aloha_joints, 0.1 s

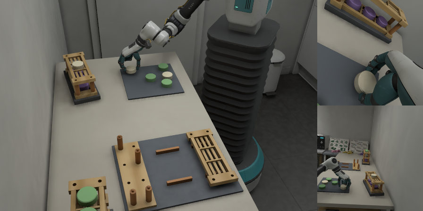R joints -5 36 116 2 -92 67, 381 -448 38, 0 0 -100, 54 -84 0, 49, tips 15 12 125, 24 75 125, 7 77 125, -10 40 66, -21 39 60. Torso joints 401. Base. Camera 1593 347 912, -70 -37 -61, -47 88 1
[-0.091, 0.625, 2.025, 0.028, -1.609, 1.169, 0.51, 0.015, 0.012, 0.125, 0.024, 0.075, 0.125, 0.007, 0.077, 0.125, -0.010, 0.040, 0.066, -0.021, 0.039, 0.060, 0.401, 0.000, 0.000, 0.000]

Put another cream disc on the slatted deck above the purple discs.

[-0.033, 0.727, 2.012, 0.141, -1.633, 1.173, 0.32, 0.016, 0.029, 0.123, 0.023, 0.069, 0.124, 0.007, 0.070, 0.124, -0.010, 0.040, 0.064, -0.021, 0.039, 0.057, 0.401, 0.000, 0.000, 0.000]
